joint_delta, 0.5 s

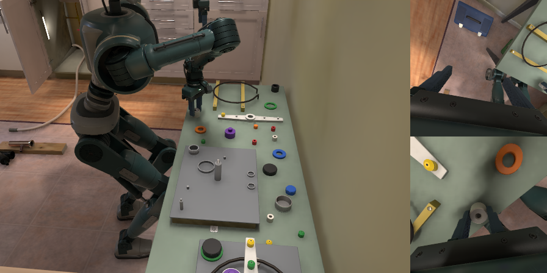R joints 109 8 -126 122 -91 53 -25, 290 -23 26, 0 -1 -100, -72 -69 0, 35. L joints -17 114 26 106 113 -90 25, 387 402 249, 0 0 -100, 0 -100 0, 110. Torso joints 274. Base. Camera 145 -1172 741, 13 80 -59, 99 -16 0

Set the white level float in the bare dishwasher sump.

R575634495567553526398496 B500500500
